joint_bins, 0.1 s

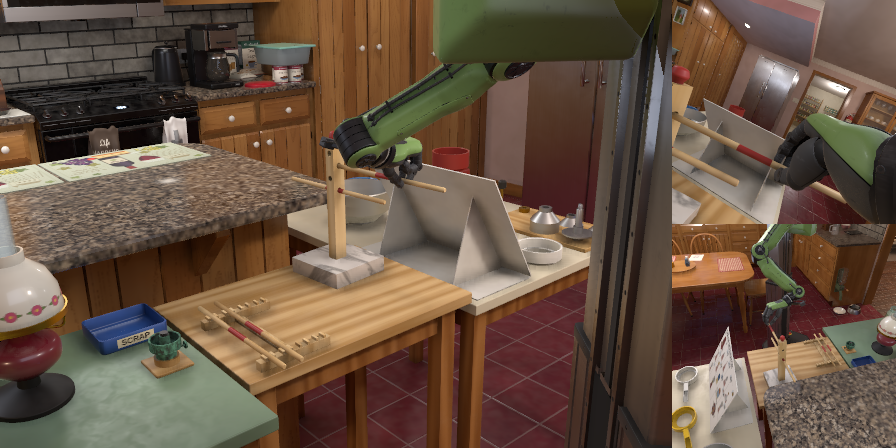R joints -31 55 91 -104 144, 153 -641 256, -15 -51 -85, -58 -64 49, 5, tips 15 37 124, 24 57 125, 7 57 125, -10 38 59. Torso joints 925. Base. Camera 166 660 602, 9 -94 -32, -100 -8 -3

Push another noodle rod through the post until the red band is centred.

134 128 123 129 121 0 128 128 128 128 128 128 128 128 128 128 128 128 128 128 128 128
